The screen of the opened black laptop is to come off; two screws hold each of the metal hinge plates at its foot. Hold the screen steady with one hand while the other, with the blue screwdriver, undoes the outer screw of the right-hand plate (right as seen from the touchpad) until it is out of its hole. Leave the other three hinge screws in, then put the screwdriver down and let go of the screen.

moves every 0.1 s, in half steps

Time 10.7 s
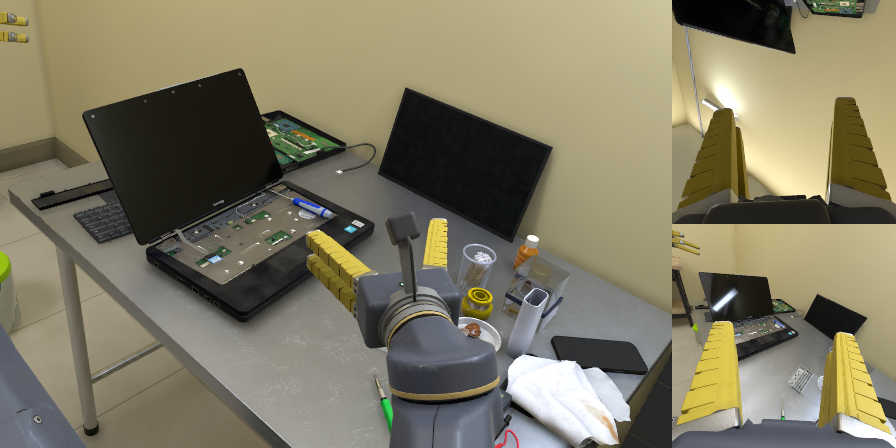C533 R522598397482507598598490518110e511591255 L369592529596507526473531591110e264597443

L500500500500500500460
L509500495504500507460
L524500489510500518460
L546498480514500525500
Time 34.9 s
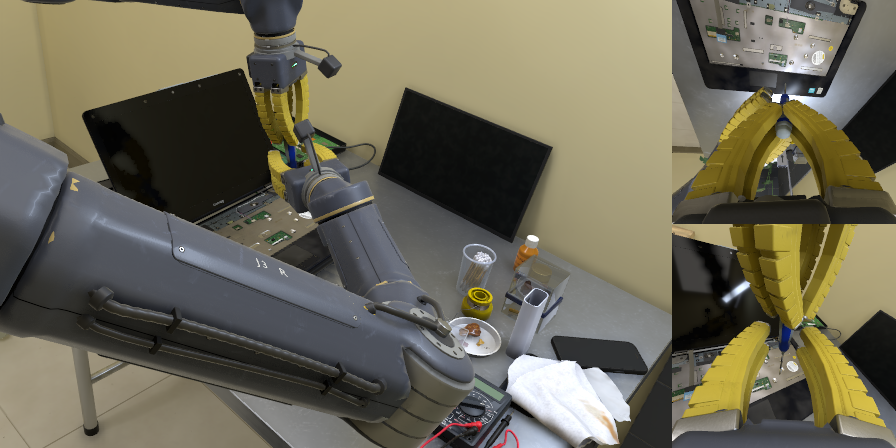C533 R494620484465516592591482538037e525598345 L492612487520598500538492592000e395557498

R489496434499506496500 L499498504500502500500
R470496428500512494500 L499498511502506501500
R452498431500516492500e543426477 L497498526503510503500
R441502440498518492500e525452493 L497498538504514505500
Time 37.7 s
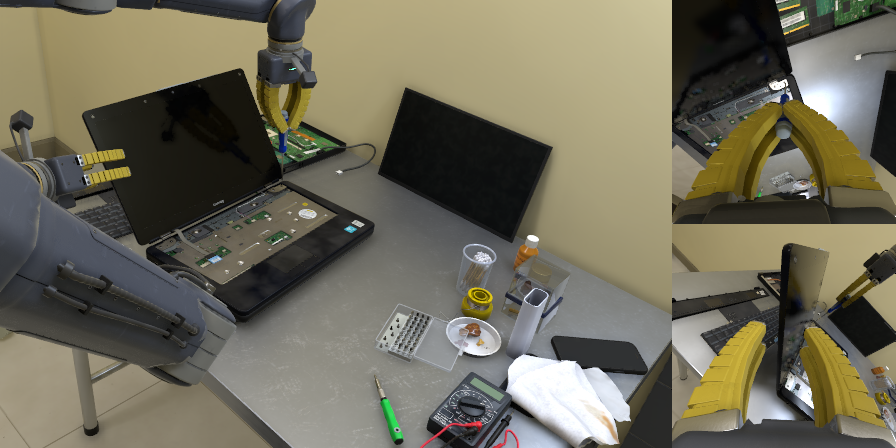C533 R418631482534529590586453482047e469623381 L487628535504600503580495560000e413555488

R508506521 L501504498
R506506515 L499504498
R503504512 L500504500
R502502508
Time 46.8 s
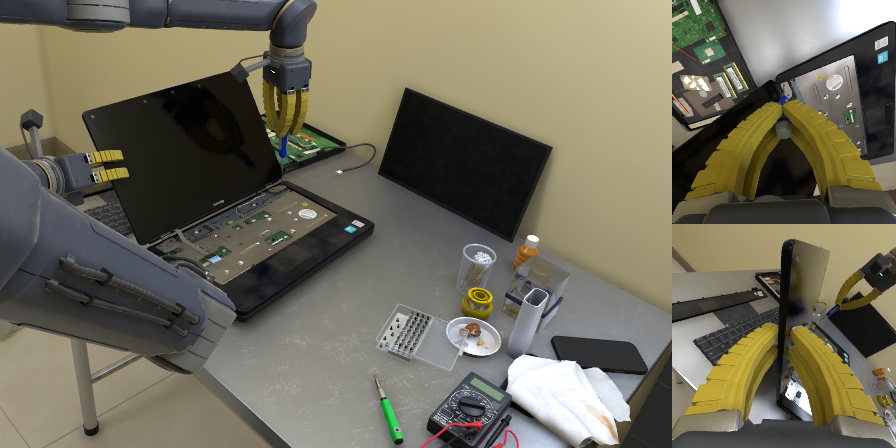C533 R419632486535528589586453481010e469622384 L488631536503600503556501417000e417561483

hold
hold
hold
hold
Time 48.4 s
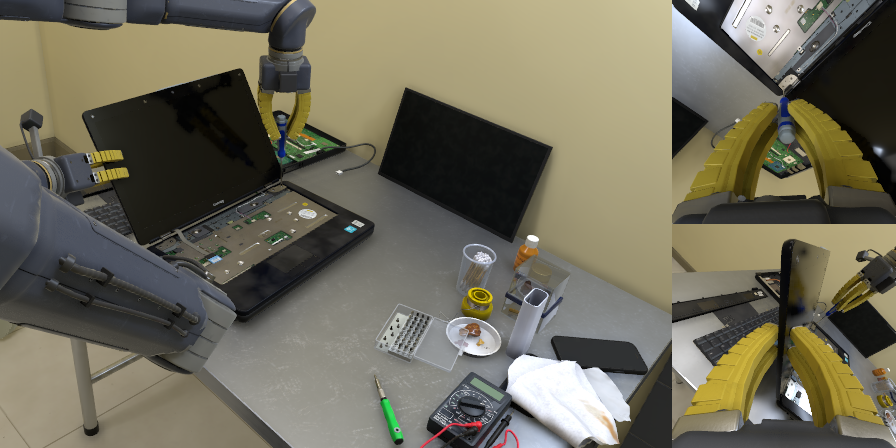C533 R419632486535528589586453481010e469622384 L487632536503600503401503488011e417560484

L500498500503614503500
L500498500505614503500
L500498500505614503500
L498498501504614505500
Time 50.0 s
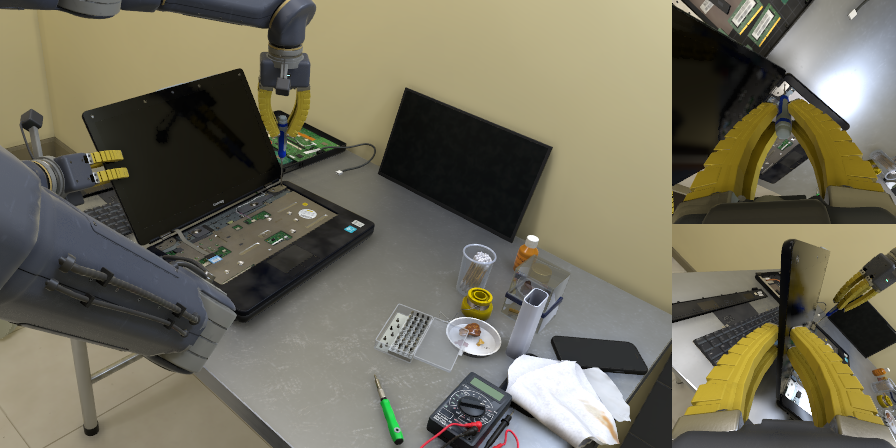C533 R419632486535528589586453481010e469622384 L487631536503600504599496514011e415555486

hold
hold
hold
L500500500500498500489
hold
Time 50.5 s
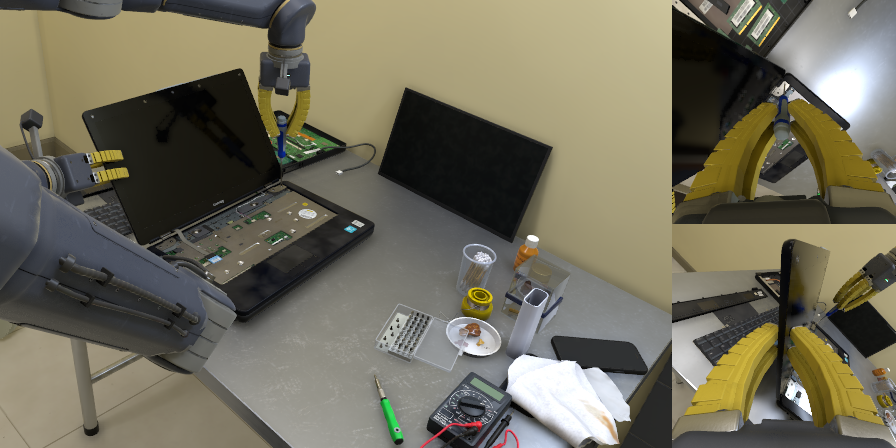C533 R419632486535528589586453481010e469622384 L487631536503600503599496514011e416556485

hold
hold
hold
hold
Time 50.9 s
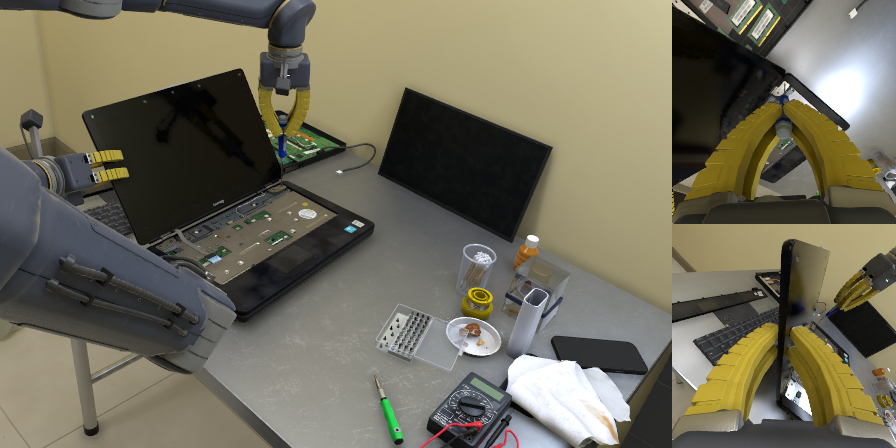C533 R419632486535528589586453481010e469622384 L487631536503600503599496515000e416556485

hold
hold
L500502500
L500508500
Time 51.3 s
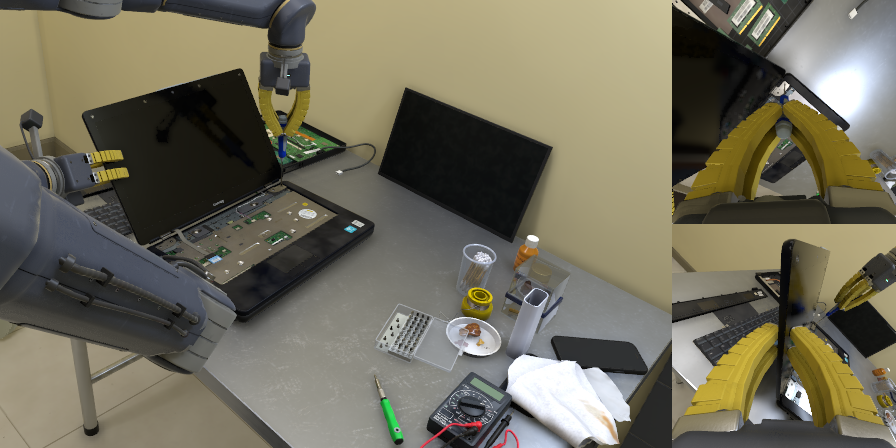C533 R419632486535528589586453481010e469622384 L487631536503600503599496515000e416556485

L500510500500480500500
L500510500499436498500
L499510498497400497500
L499510498496386495500
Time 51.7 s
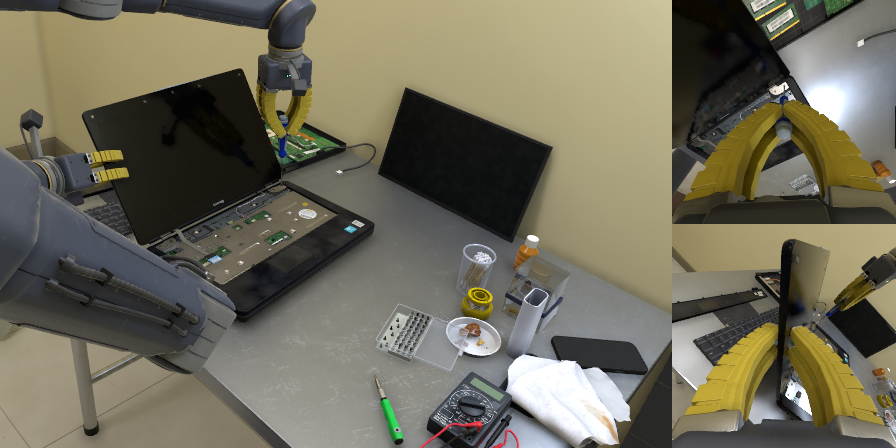C533 R419632486535528589586453481010e469622384 L487631536503600504585495553000e416556485

L500510500497382497500
L498510501495382497500
L499510498494382495500
L498508499496382495500
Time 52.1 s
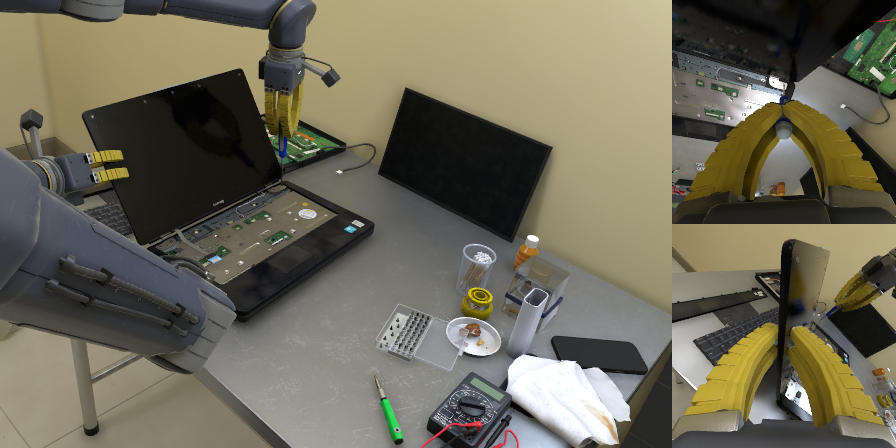C533 R419632486535528589586453481010e469622384 L487631536504600503513496599000e416556485

L498508499497382497500
L499510498495380497500
L499510498495380497500e503516495
L498508499497380497500
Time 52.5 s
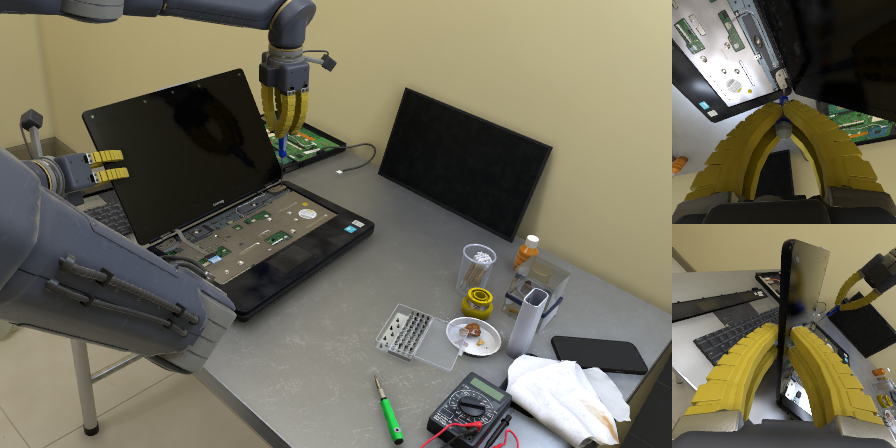C533 R419632486535528589586453481010e469622384 L487631536503600503432500573000e416558485

L498508501497382497500
L500508500497382497500
L499510498494380495500
L499510498494380495500
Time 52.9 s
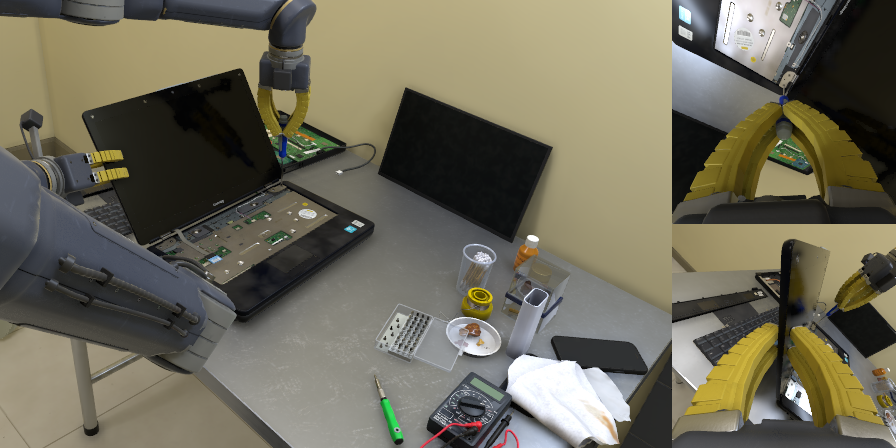C533 R419632486535528589586453481010e469622384 L487631536504600504400504494000e416559485

L498508499497382497500
L499508498497382497500
L498508501495382497500
L498508499494382495500
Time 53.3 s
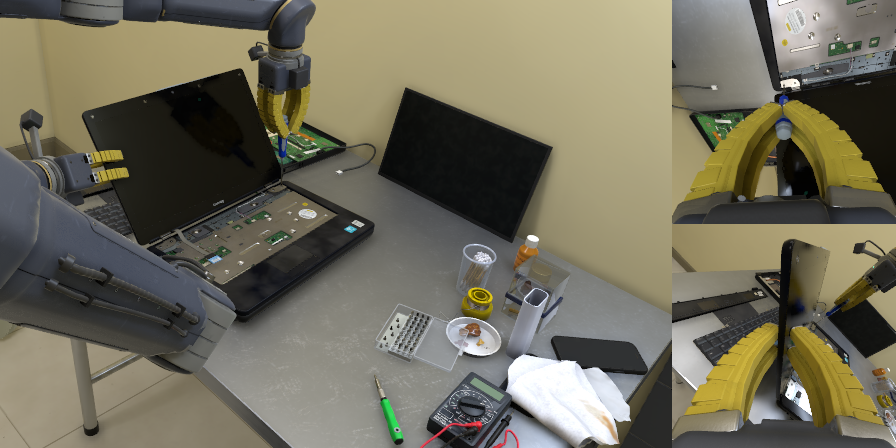C533 R419632486535528589586453481010e469622384 L487631536503600503441505420000e416559485

L499508498497380497500
L498508501497380497500
L499508498495382497500
L498510499494382495500
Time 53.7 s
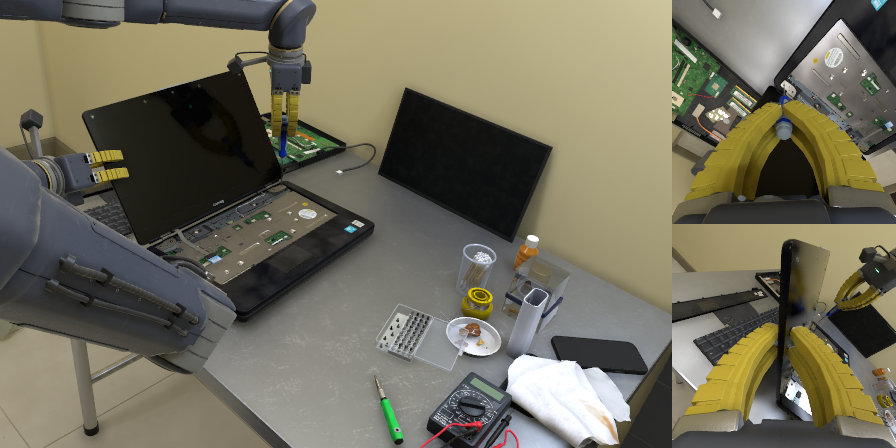C533 R419632486535528589586453481010e469622384 L487631536503600504525503403000e416560484

L499510498497400497500
L499508498498444499500
hold
hold
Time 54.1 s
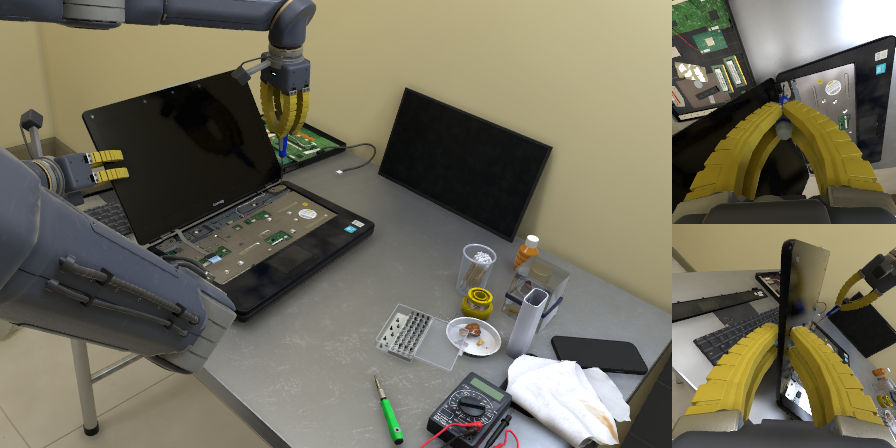C533 R419632486535528589586453481010e469622384 L487631536503600503565500424000e416560484

hold
L500500500
hold
hold
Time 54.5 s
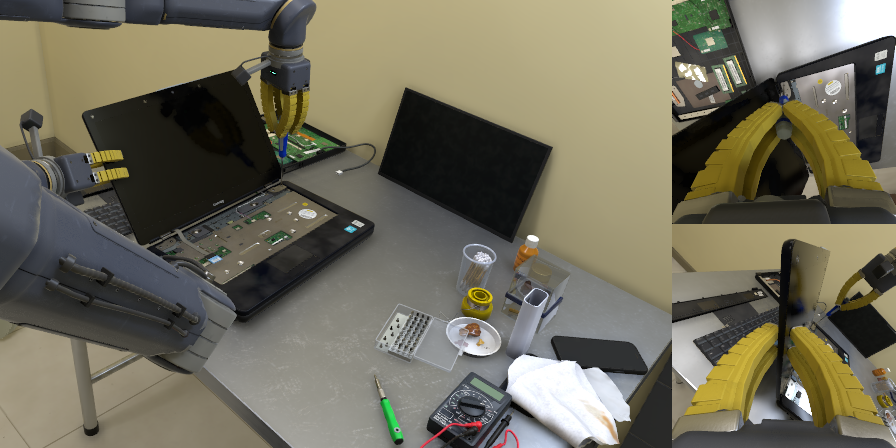C533 R419632486535528589586453481010e469622384 L487631536503600503565500424000e416560484

hold
L500502500500500500510
L500502500500500500504
hold
hold
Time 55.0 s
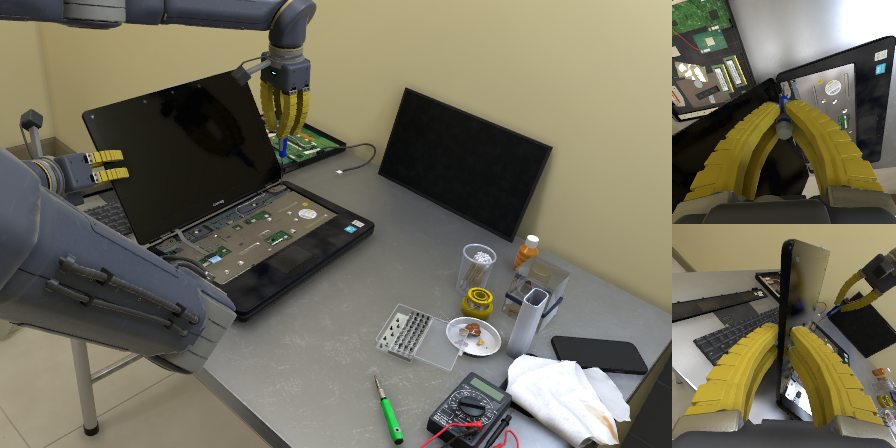C533 R419632486535528589586453481010e469622384 L487631536503600503565500424012e416560484

hold
hold
L500500500500510500500
L498504501502552501500
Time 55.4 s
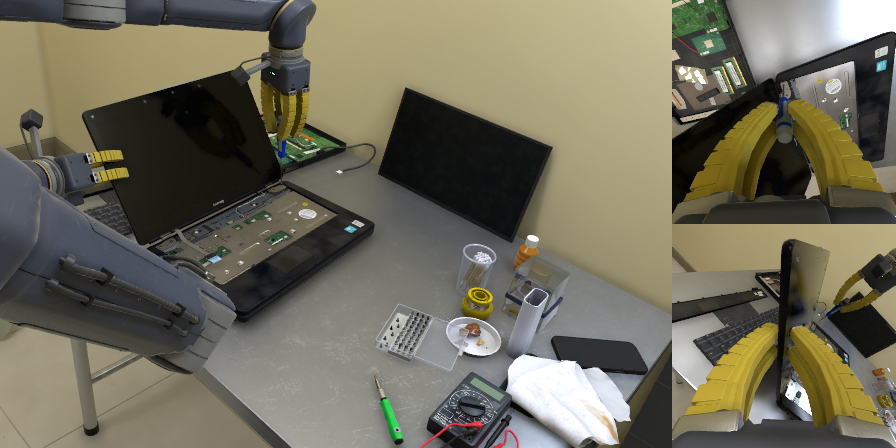C533 R419632486535528589586453481010e469622384 L487631536503600503559501420011e416560484

L498506501503596503500
L498504501504616505500
L502500499504618505500
L500498500503618503500
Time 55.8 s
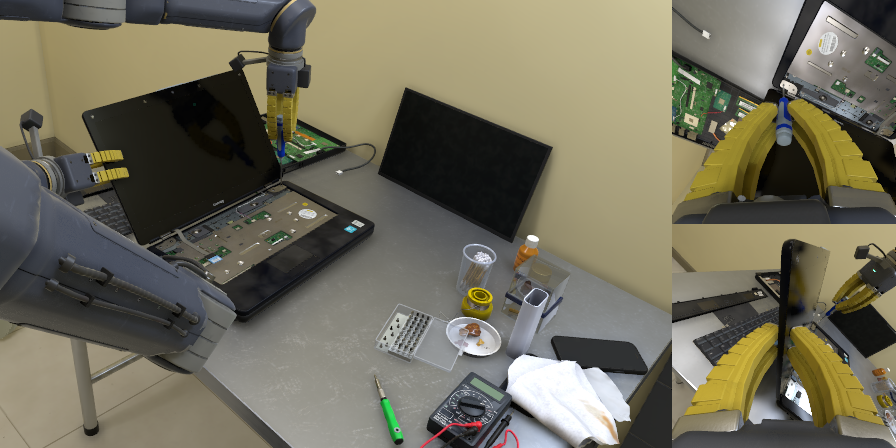C533 R419632486535528589586453481010e469622384 L487632536503600503479504402011e416560484

L500498500503618503500
L498498501505616503500
L502498499505614503500
L500498500504612505500
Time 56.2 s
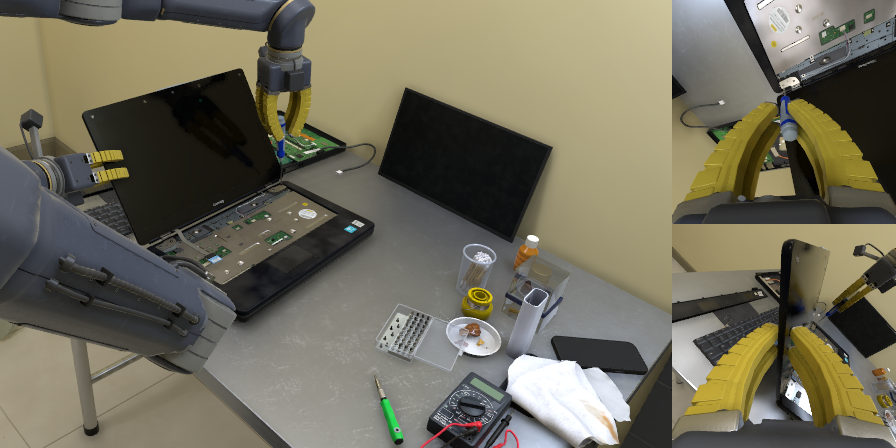C533 R419632486535528589586453481010e469622384 L487632536503600504412505453011e415559485

L500498500504612505500
L500500500503612503500
L500500500503612503500
L500498500503612503500
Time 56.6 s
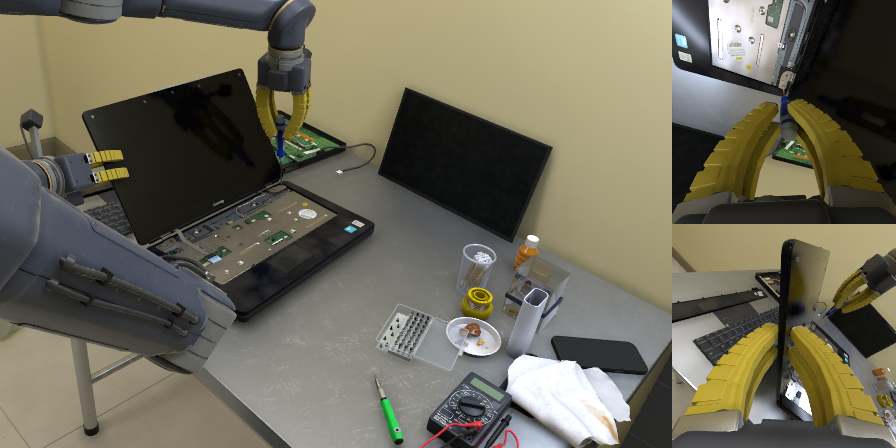C533 R419632486535528589586453481010e469622384 L487632536503600504406502535011e415558485

L500498500503612503500
L500498500504614505500
L500498500504614505500
L500498500503612503500
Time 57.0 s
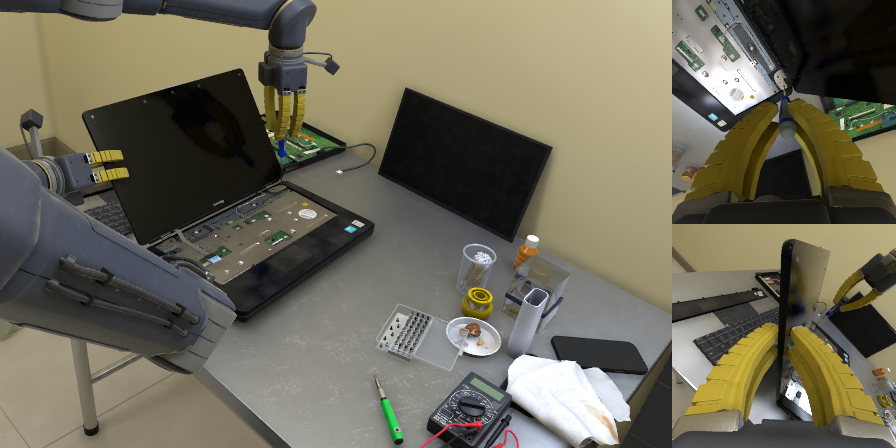C533 R419632486535528589586453481010e469622384 L487631536503600504464498593011e416556485

L500500500503612503500
L500500500503612503500
L500498500503612503500
L498498501504612505500
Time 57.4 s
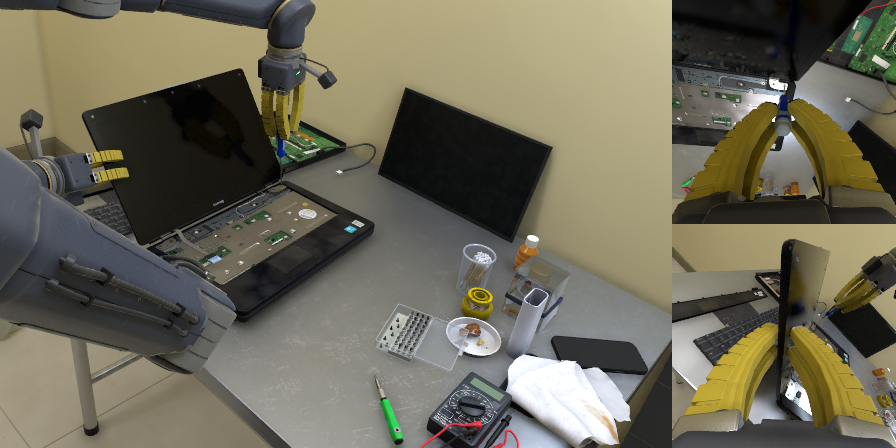C533 R419632486535528589586453481010e469622384 L487631536503600503546495589011e415556486

L500500500504614505500
L502500499503612503500
L500498500503612503500
L500498500503598503500
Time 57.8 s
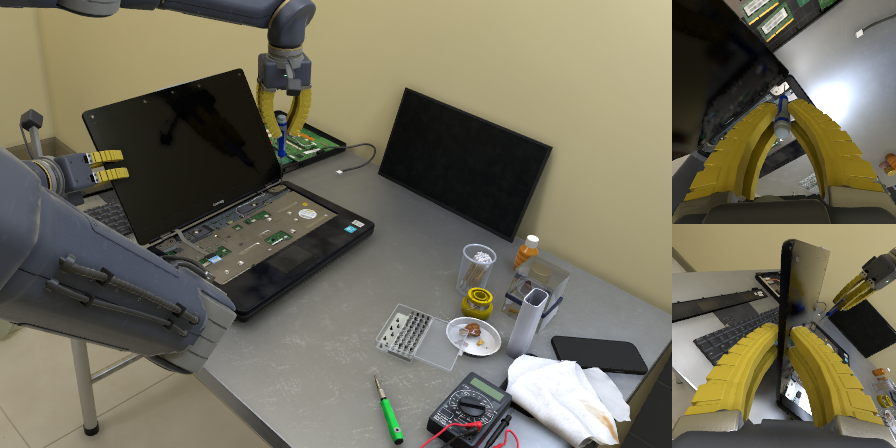C533 R419632486535528589586453481010e469622384 L487631536503600504597496526011e415555486

L500498500501558502500
hold
L500500500
hold
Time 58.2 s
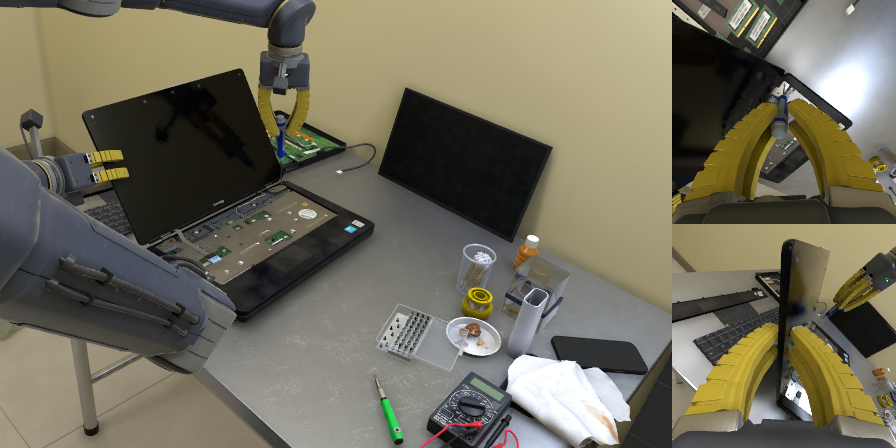C533 R419632486535528589586453481010e469622384 L487631536503600503599496510011e416555485

L500500500500500500489
L500500500
hold
hold
hold
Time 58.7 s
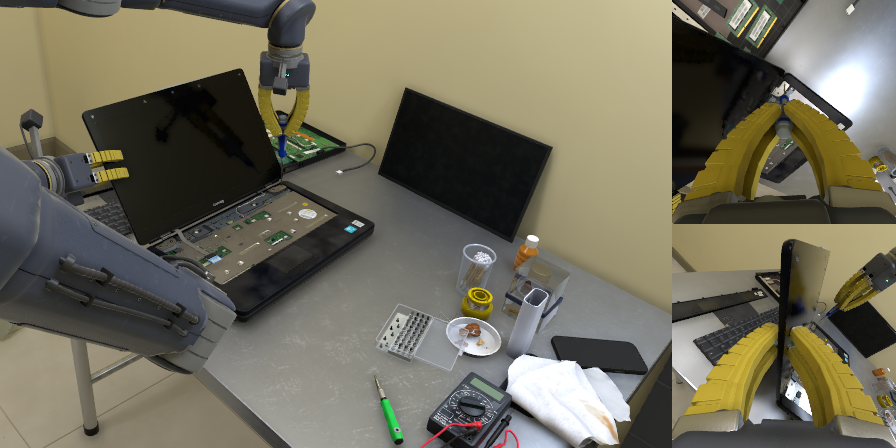C533 R419632486535528589586453481010e469622384 L487631536503600503599496510001e416555485

hold
L500502500
L500508500
L500512500500486500500
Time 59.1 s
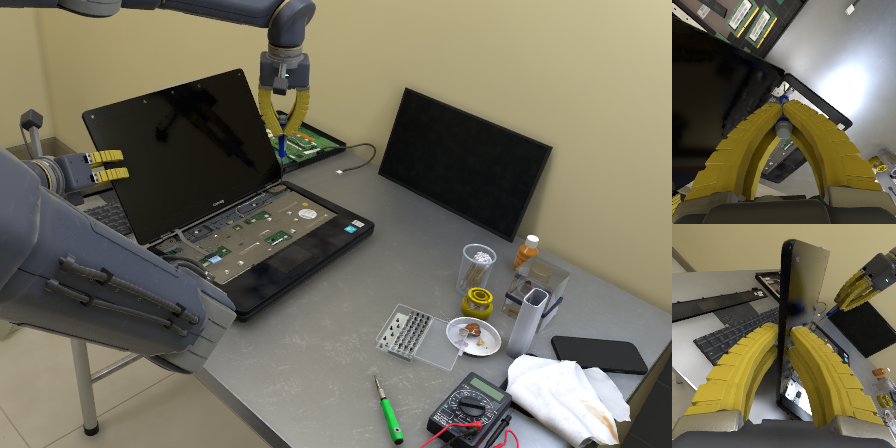C533 R419632486535528589586453481010e469622384 L487631536503600503599496510000e416555485

L500512500499444498500
L499510498497406497500
L498510499497390497500
L500510500497388497500
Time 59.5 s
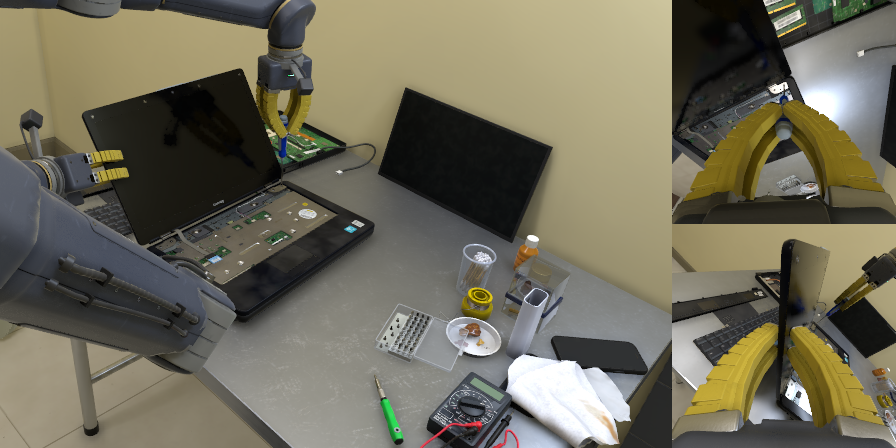C533 R419632486535528589586453481010e469622384 L487631536503600504578495563000e416555486

L500510500497386497500
L499510498497386497500e499516498
L498510499496384495500
L498510501496382495500
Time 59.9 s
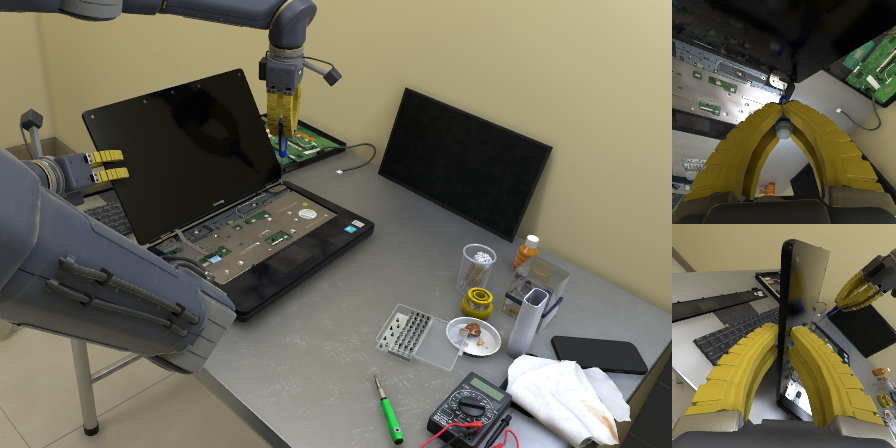C533 R419632486535528589586453481010e469622384 L487631536503600504504496600000e415556485

L498510501494382495500
L499510498495382497500
L498510499497382497500
L499510498497382497500
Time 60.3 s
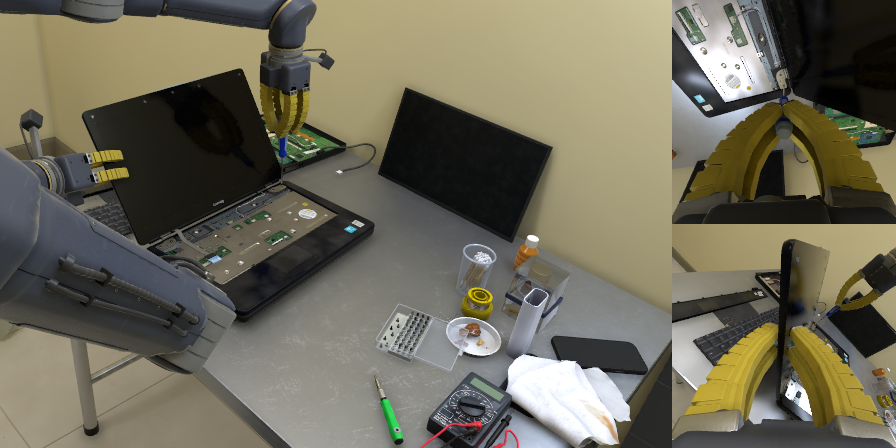C533 R419632486535528589586453481010e469622384 L487631536503600504426500567000e416557485

L498510501496382495500
L498510501496380495500
L498510501496380495500
L499510498495382497500
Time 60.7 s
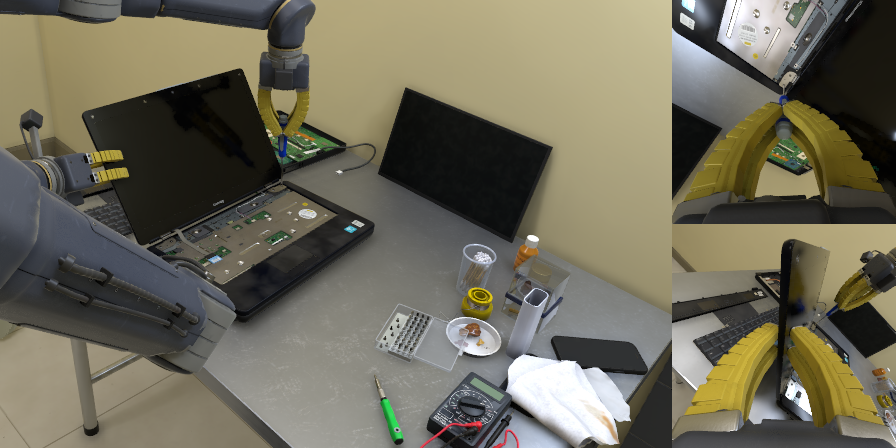C533 R419632486535528589586453481010e469622384 L487631536504600504401504485000e415558486

L499510498495382497500
L498510499497382497500
L498510501497380497500
L498510501494382495500
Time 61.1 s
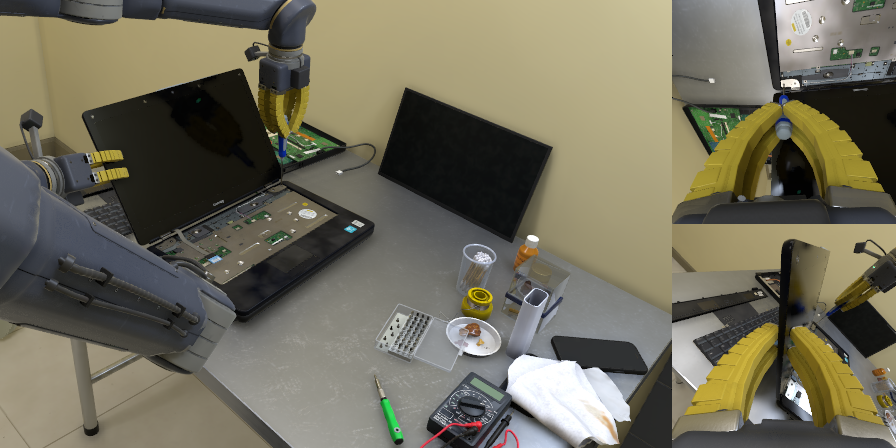C533 R419632486535528589586453481010e469622384 L487631536503600504449505414000e416558485

L499510498494382495500
L498510499497380497500
L499510498497380497500
L498510499497386497500
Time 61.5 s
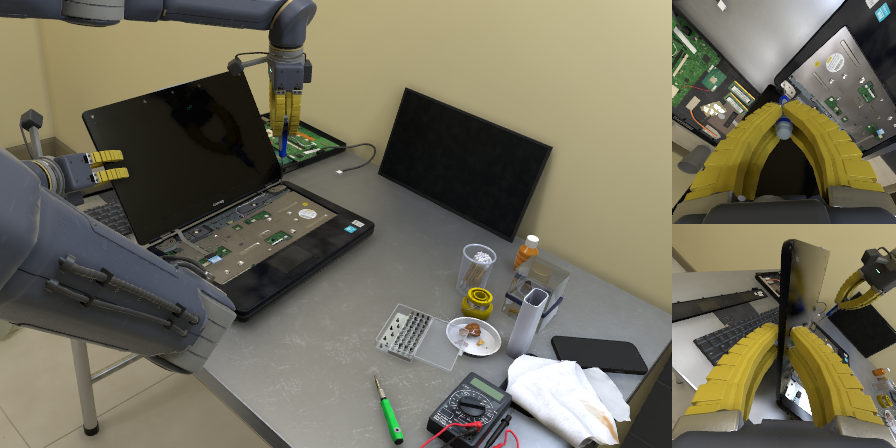C533 R419632486535528589586453481010e469622384 L487631536503600504534503406000e416559485

L498510499497426497500
hold
L498510501498494501500
hold
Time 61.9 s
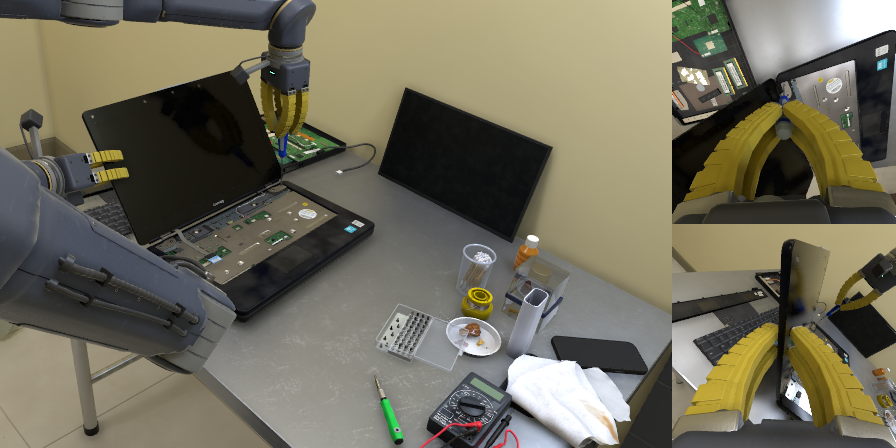C533 R419632486535528589586453481010e469622384 L487631536503600504562501422000e416559485

hold
L500500500
hold
hold
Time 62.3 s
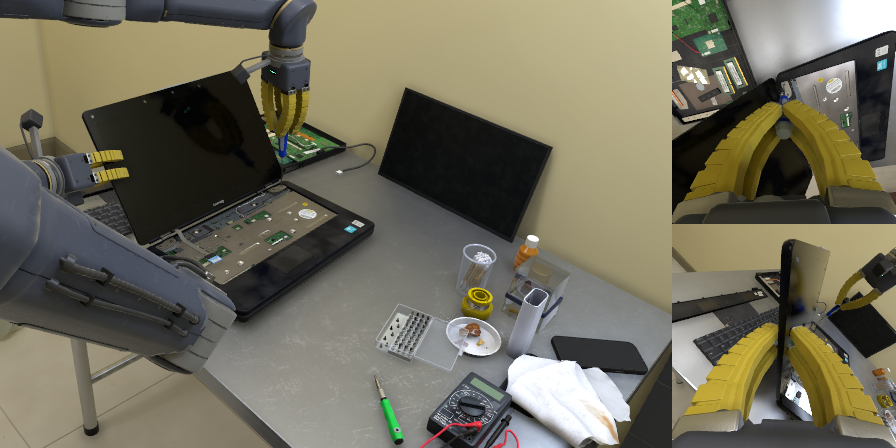C533 R419632486535528589586453481010e469622384 L487631536503600503563501422000e416559484

L500502500
L500502500500500500510
L500502500500500500504
hold
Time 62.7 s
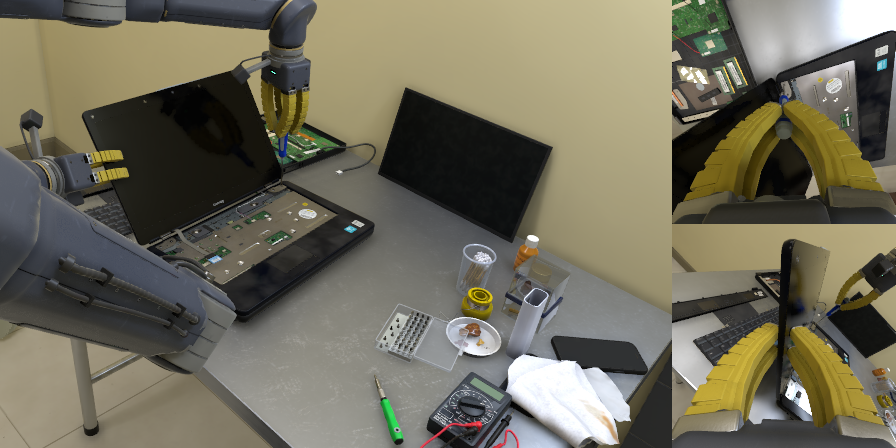C533 R419632486535528589586453481010e469622384 L487631536503600503563501422009e416559484

hold
hold
hold
hold
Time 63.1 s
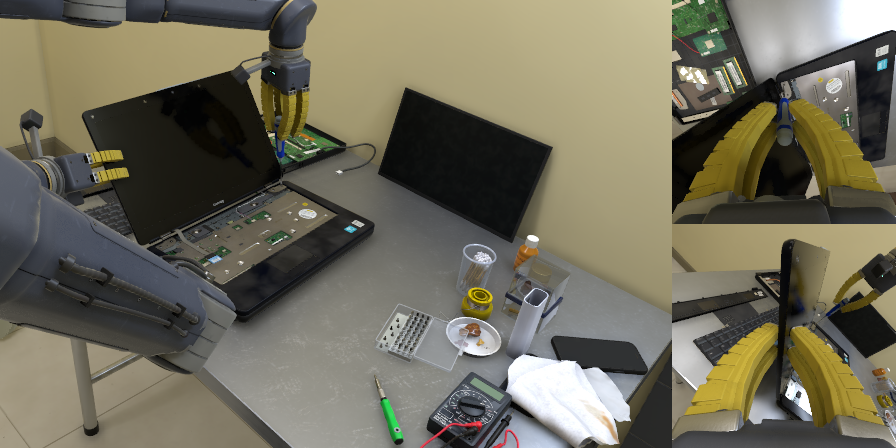C533 R419632486535528589586453481010e469622384 L487631536503600503563501422014e416559484

hold
L500500500500502500500
L500502500502536499495
L498508501502582501500
L498508499503608503500
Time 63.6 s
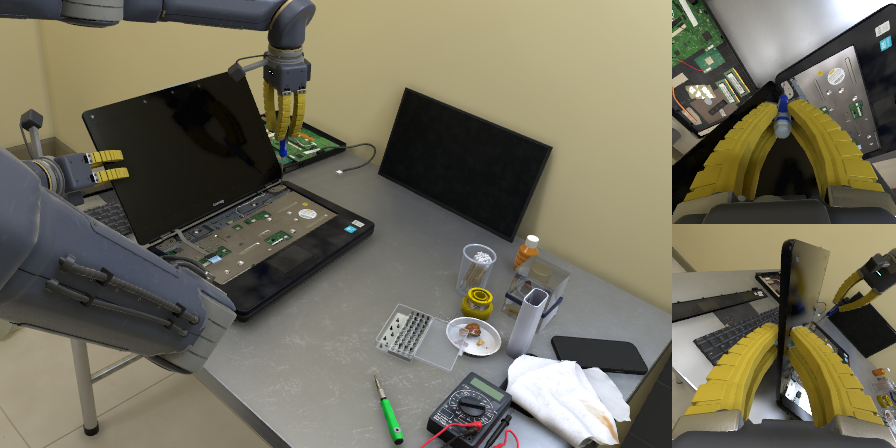C533 R419632486535528589586453481010e469622384 L487632536503600504537502407011e415559485

L501502498504616505500
L500498500506618505500
L502498499503618503500
L498500501503618503500
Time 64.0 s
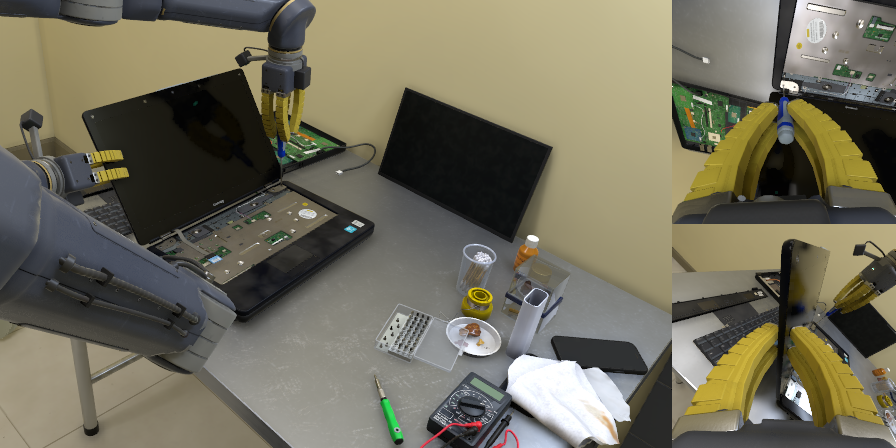C533 R419632486535528589586453481010e469622384 L487632536503600504453505412010e415558485

L500498500503618503500
L500498500504618505500
L502498499506618505500
L500498500505616503500
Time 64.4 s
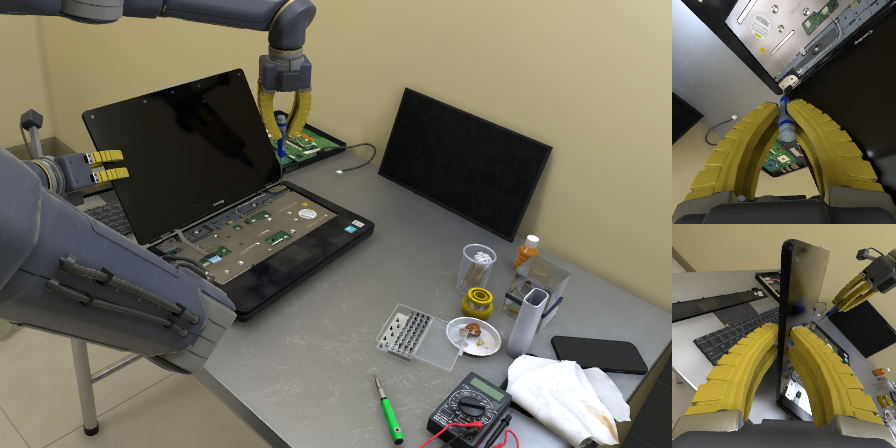C533 R419632486535529589586453481010e469622384 L487632536503600504402504481010e415557485

L499498502503616503500
L500500500504618505500
L502500499504618505500
L498498501503616503500
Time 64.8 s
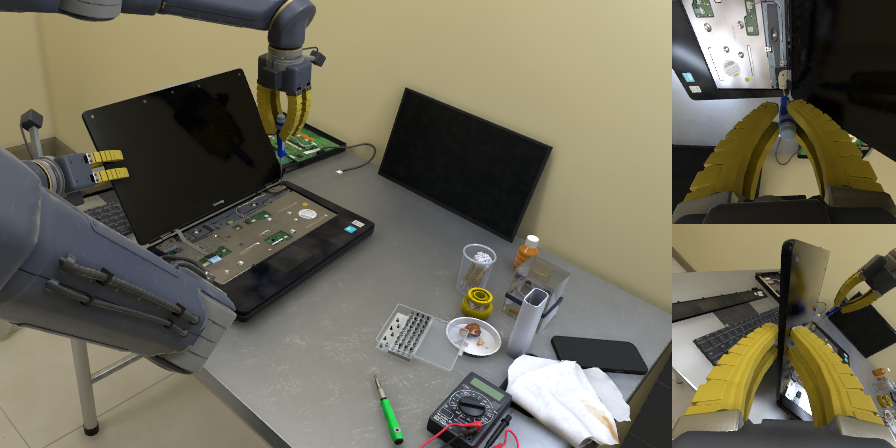C533 R419632486535528589586453481010e469622384 L487631536503600504423500564010e416556485

L502498499503618503500
L498500501506616505500
L501500498504614505500
L500498500503612503500
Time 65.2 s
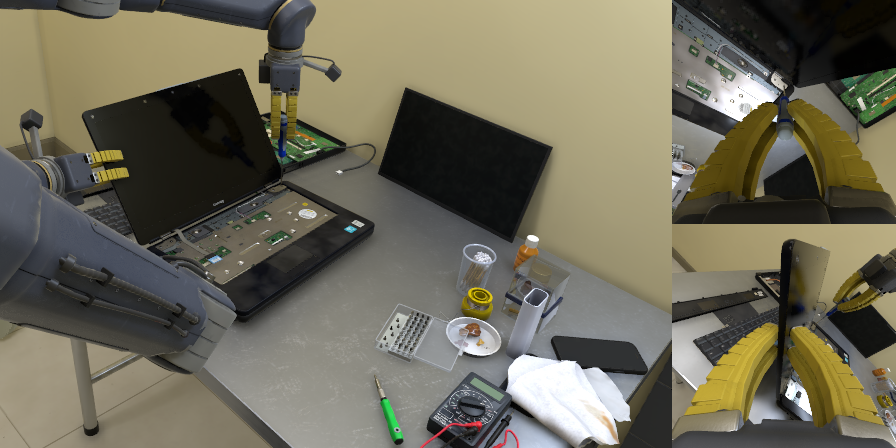C533 R419632486535528589586453481010e469622384 L487631536503600504499496600010e415555486

L500498500503612503500
L498498501503612503500
L500498500504612505500
L500498500504612505500
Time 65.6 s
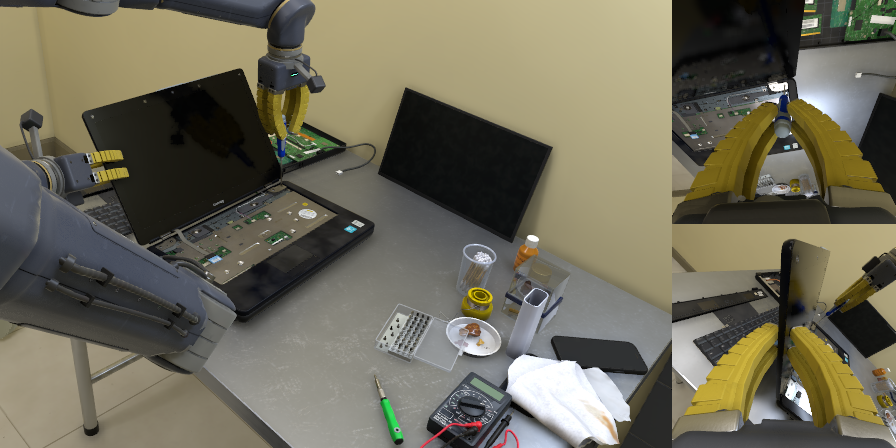C533 R419632486535528589586453481010e469622384 L487631536503600504574495567010e415554486

L500500500503612503500
L500500500503594503500
L500500500502552501500
hold
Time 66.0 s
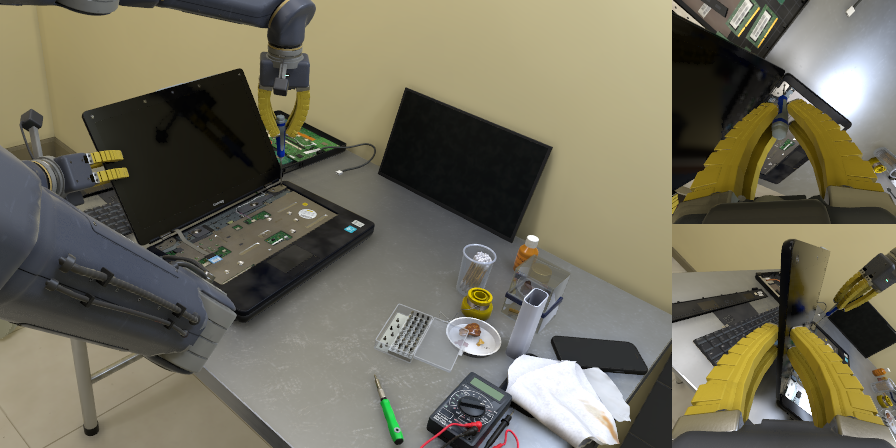C533 R419632486535529589586453481010e469622384 L487631536504600504600496509010e415554486

hold
hold
L500500500500500500490
hold
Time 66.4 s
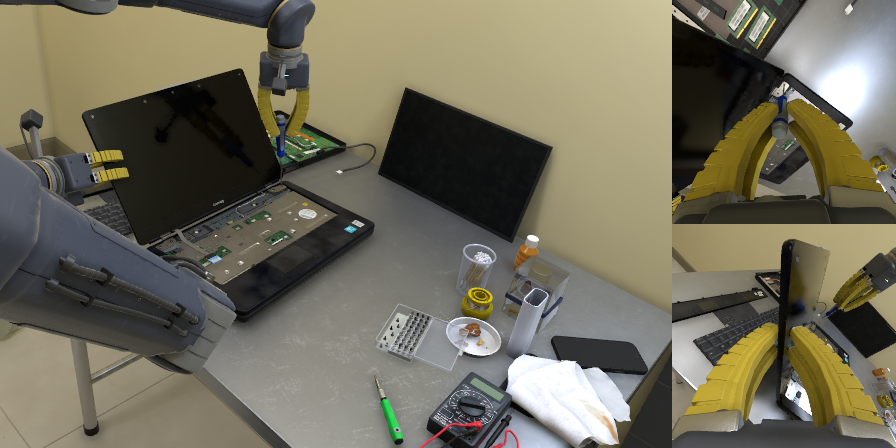C533 R419632486535528589586453481010e469622384 L487631536504600504600496508010e415554486

hold
hold
hold
hold
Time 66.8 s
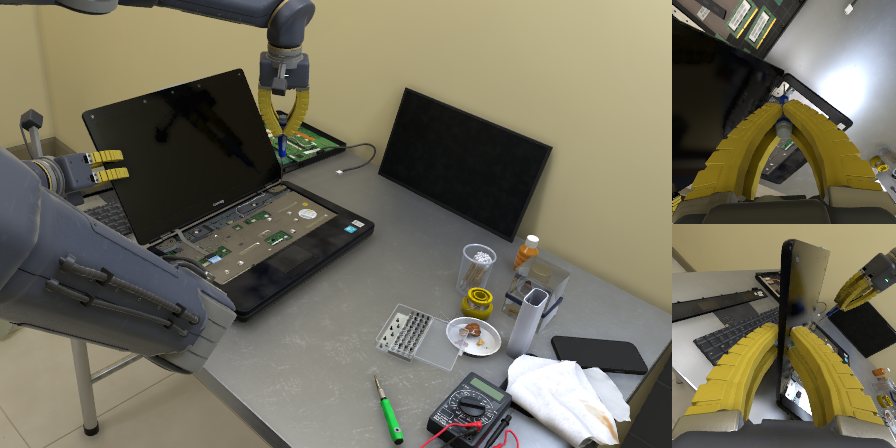C533 R419632486535528589586453481010e469622384 L487631536504600504600496509000e415554486

L500502500
L500506500
L500510500498488501500
L500512500498446499500
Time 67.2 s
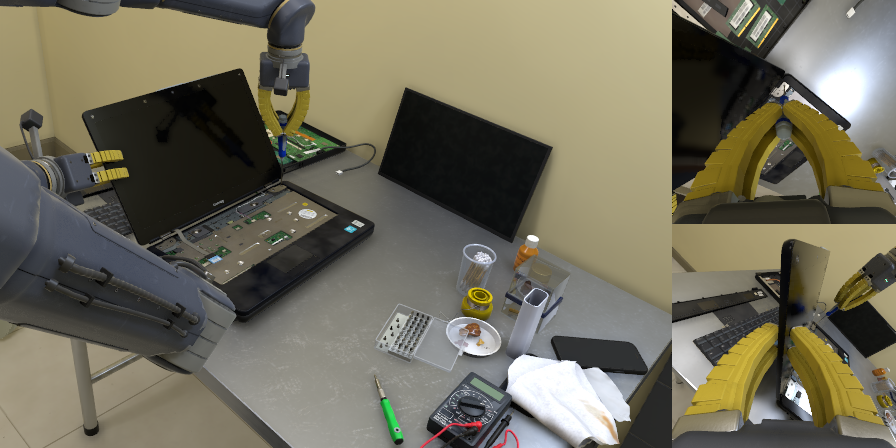C533 R419632486535528589586453481010e469622384 L487631536504600503598496517000e416554486

L501510498496404499500
L499510498495388497500
L499510498497386497500
L496510501497386497500
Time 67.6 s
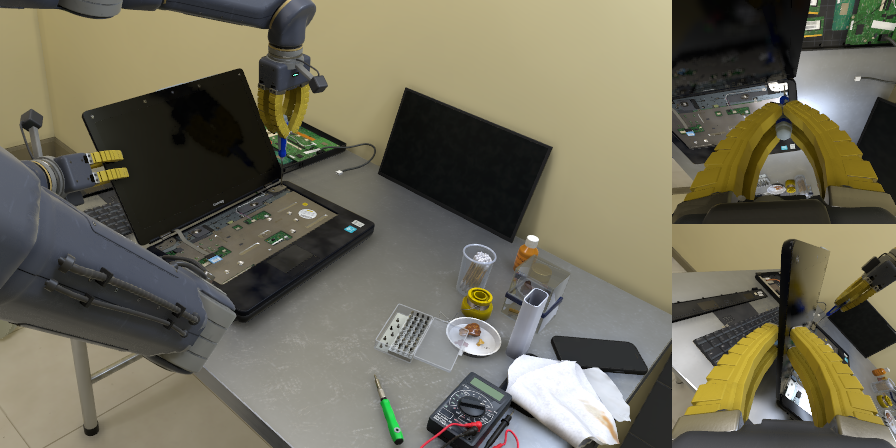C533 R419632486535528589586453481010e469622384 L487631536503600503555495584000e416555485

L500510500495388497500
L499508498497388497500
L499508498497388497500
L498508501497386497500
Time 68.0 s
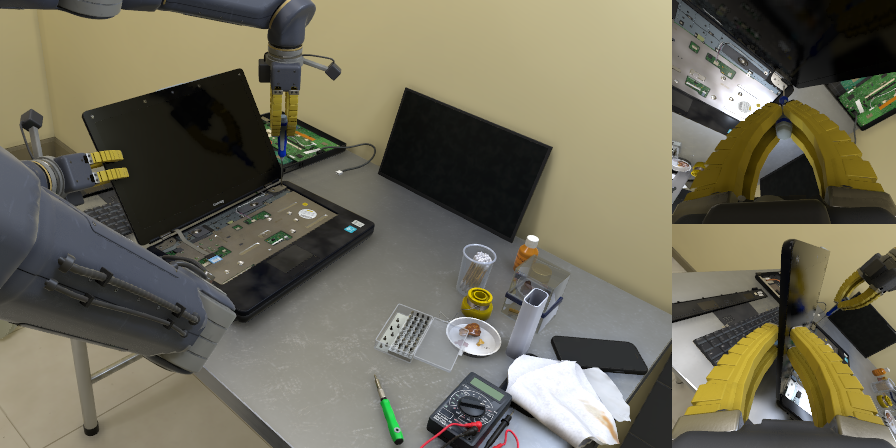C533 R419632486535528589586453481010e469622384 L487631536503600503475498597000e416555485

L501510498495386497500e503516495
L501510498497388497500
L500510500497388497500
L498510499497386497500
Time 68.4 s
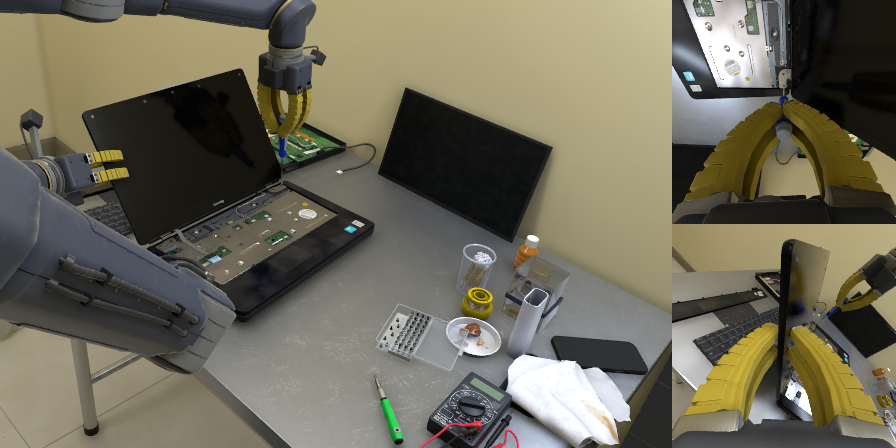C533 R419632486535528589586453481010e469622384 L487631536503600503411501546000e417557485

L498508499495382497500
L499508498495382497500
L501508498497382497500
L500508500497382497500
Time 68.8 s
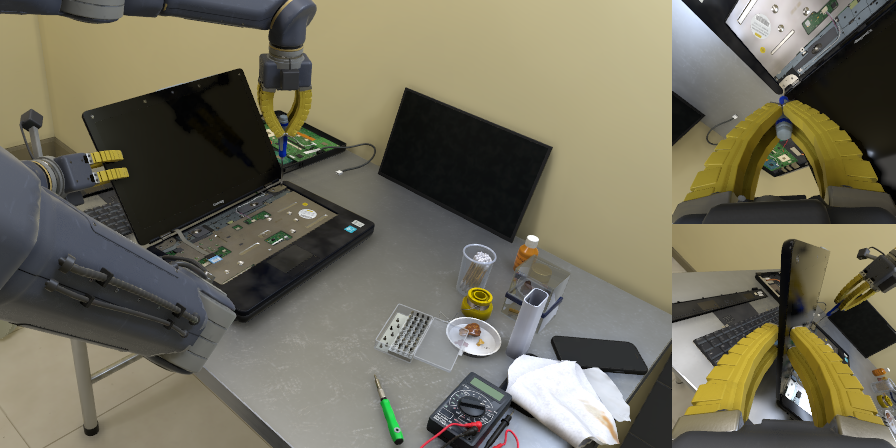C533 R419632486535528589586453481010e469622384 L487631536503600504408504461000e416557485

L498510501497382497500
L499510498495380497500
L499508498497380497500
L499508498497382497500
